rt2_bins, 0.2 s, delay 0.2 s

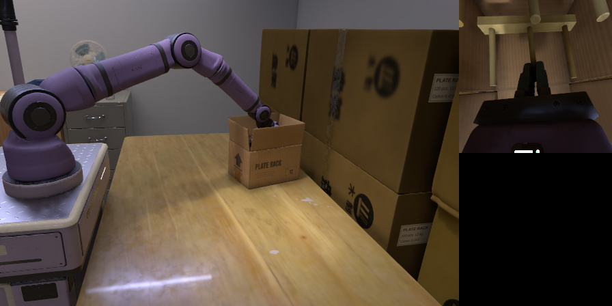R 1031 339 147, 51 26 -82, -45 89 0, 8. Camera 546 -993 605, 19 92 -34, 98 -20 2

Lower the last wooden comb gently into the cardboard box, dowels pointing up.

0 128 128 122 128 128 128 255
